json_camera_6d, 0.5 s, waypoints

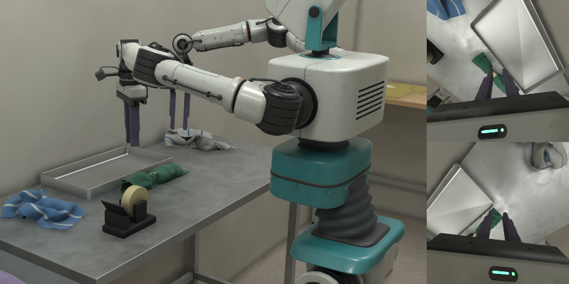R -109 -52 1907, -6 97 23, 99 3 13, 28. L -232 -5 1737, -1 96 29, -44 -27 86, 28. Base. Camera 1446, 3 -96 -28
{"right": {"position": [-0.109, -0.052, 1.907], "rotation": [-0.117, -0.239, 0.964, 0.991, 0.031, 0.128], "gripper": 0.028}, "left": {"position": [-0.232, -0.005, 1.737], "rotation": [-0.897, 0.123, -0.424, -0.441, -0.266, 0.857], "gripper": 0.028}, "base": [0.000, 0.000, 0.000]}

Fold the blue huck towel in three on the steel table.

{"right": {"position": [-0.130, -0.052, 1.906], "rotation": [0.248, -0.212, 0.945, 0.968, 0.102, -0.231], "gripper": 0.028}, "left": {"position": [-0.220, -0.013, 1.764], "rotation": [-0.677, 0.231, -0.699, -0.736, -0.211, 0.643], "gripper": 0.028}, "base": [0.000, 0.000, 0.000]}
